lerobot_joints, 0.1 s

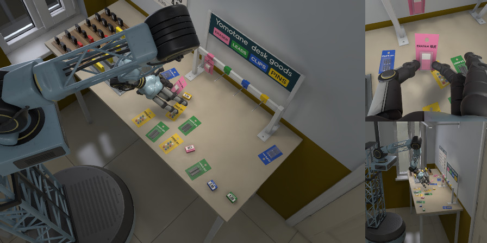R joints 12 67 34 135 24 -73 60, 620 148 936, 74 -1 -67, -1 -100 1, 28, tips 0 -27 176, 30 99 175, 0 24 178, -30 96 175. Torso joints 707. Base. Camera 303 -620 2087, 23 45 -86, 92 -39 4
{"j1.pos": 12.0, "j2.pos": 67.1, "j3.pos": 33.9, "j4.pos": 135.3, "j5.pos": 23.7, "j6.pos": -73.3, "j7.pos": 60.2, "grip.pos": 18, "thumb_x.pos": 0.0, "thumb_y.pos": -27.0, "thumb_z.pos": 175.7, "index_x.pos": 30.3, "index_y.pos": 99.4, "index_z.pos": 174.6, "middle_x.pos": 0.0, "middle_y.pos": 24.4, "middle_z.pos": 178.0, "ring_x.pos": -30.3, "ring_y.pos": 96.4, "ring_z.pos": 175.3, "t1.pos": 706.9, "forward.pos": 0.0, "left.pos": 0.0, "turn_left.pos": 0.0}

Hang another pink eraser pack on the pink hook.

{"j1.pos": 12.2, "j2.pos": 71.0, "j3.pos": 26.3, "j4.pos": 134.0, "j5.pos": 4.4, "j6.pos": -85.3, "j7.pos": 65.2, "grip.pos": 9, "thumb_x.pos": 0.0, "thumb_y.pos": -18.6, "thumb_z.pos": 173.0, "index_x.pos": 30.3, "index_y.pos": 96.4, "index_z.pos": 175.6, "middle_x.pos": 0.0, "middle_y.pos": 10.6, "middle_z.pos": 173.3, "ring_x.pos": -30.3, "ring_y.pos": 94.9, "ring_z.pos": 176.0, "t1.pos": 705.3, "forward.pos": -0.1, "left.pos": 0.0, "turn_left.pos": 0.0}
